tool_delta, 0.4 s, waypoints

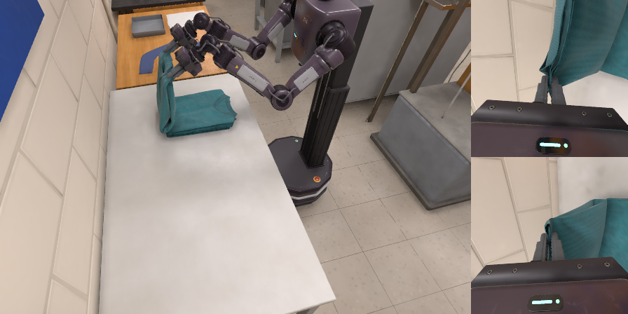R -317 671 1200, -81 56 -20, 54 83 14, 6. L -269 673 1005, -80 56 -20, 55 83 13, 6. Base. Camera 987, -1 76 65, 100 1 0

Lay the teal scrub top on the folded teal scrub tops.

R499651451496500500499 L499650452497500500501 B500500500
